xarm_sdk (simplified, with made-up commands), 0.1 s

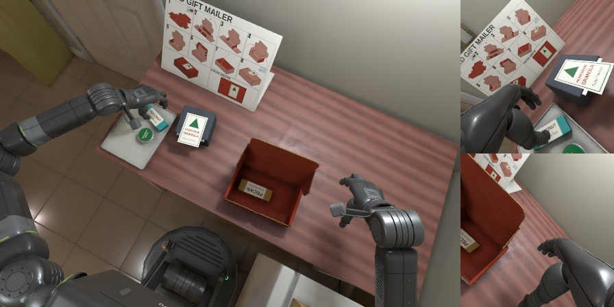R 488 -341 1126, -17 -1 -99, 96 22 -17, 96, tips 15 -12 123, 21 105 124, 4 106 126, -13 107 121, -28 104 102. L 536 309 998, 0 0 -100, -94 34 0, 50, tips 16 -15 125, 24 -80 126, 6 -79 125, -10 -40 66, -21 -39 60. Base. Camera 273 -99 1870, 26 12 -96, 44 -90 1
right.set_servo_cartesian([488.0, -341.0, 1126.4, -170.2, -1.6, 102.8])
right.set_gripper_position(850)
right.move_thumb(15.2, -12.2, 123.0)
right.move_index(21.0, 105.5, 123.7)
right.move_middle(3.7, 105.8, 125.8)
right.move_ring(-12.6, 106.9, 121.4)
right.move_little(-28.2, 104.2, 102.3)
left.set_servo_cartesian([536.1, 309.5, 998.4, 179.9, 0.1, -109.9])
left.set_gripper_position(440)
left.move_thumb(15.5, -14.7, 124.6)
left.move_index(24.1, -79.7, 125.7)
left.move_middle(6.2, -79.3, 125.5)
left.move_ring(-10.0, -40.1, 66.3)
left.move_little(-20.8, -38.8, 59.6)
base.move(0.0, 0.0, 0.0)

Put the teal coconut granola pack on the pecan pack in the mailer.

right.set_servo_cartesian([487.9, -340.7, 1126.6, -170.2, -1.5, 102.8])
right.move_thumb(14.7, -11.9, 123.4)
right.move_index(20.9, 105.5, 123.8)
right.move_middle(3.7, 106.0, 125.8)
right.move_ring(-12.6, 106.7, 121.2)
right.move_little(-28.0, 104.0, 102.2)
left.set_servo_cartesian([539.2, 337.8, 965.2, 179.9, 0.1, -110.2])
left.set_gripper_position(438)
left.move_thumb(15.5, -14.6, 124.6)
left.move_index(24.1, -79.5, 125.7)
left.move_middle(6.2, -79.1, 125.4)
left.move_ring(-10.1, -39.5, 65.9)
left.move_little(-21.1, -38.8, 59.6)
